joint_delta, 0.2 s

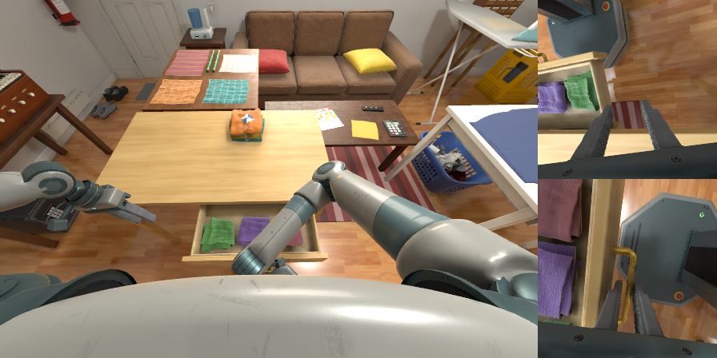R joints 55 -2 -124 122 42 -89 46, 194 51 685, 6 0 -100, -100 -2 -6, 18. L joints 38 93 -67 129 86 -57 34, 338 429 853, 0 -26 -97, 0 97 -26, 50. Torso joints 733. Base. Head 0 57. Camera 123 3 1445, 54 0 -84, 0 -100 0

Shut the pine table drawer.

R500500500498500500500482 L500500500500500500500500 B500500500 E500499
